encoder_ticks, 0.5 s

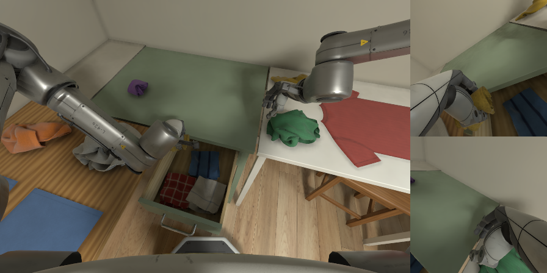R joints 106 73 -117 119 -126 37 -80, 572 -221 939, 2 26 -97, 100 -9 0, 34, tips 14 25 134, 25 76 135, 7 76 135, -11 76 132. L joints 86 45 -123 134 16 -78 134, 513 94 825, 8 0 -100, -100 0 -8, 19, tips 15 -31 135, 25 -65 136, 6 -67 136, -11 -61 132. Torso joints 690. Base. Head 0 53. Camera 129 -1 1379, 59 0 -80, 0 -100 0
3251,2882,712,3404,614,2467,1134,34,14,25,134,25,76,135,7,76,135,-11,76,132,3028,2558,650,3573,2232,1163,3568,19,15,-31,135,25,-65,136,6,-67,136,-11,-61,132,690,0,0,2048,2048,2655

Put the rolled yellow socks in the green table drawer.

3251,2882,712,3404,615,2466,1133,34,14,26,134,25,76,135,7,77,136,-11,76,132,2977,2505,624,3525,2179,1137,3606,3,16,-35,134,25,-62,135,6,-67,135,-11,-59,131,689,0,0,2048,2049,2655
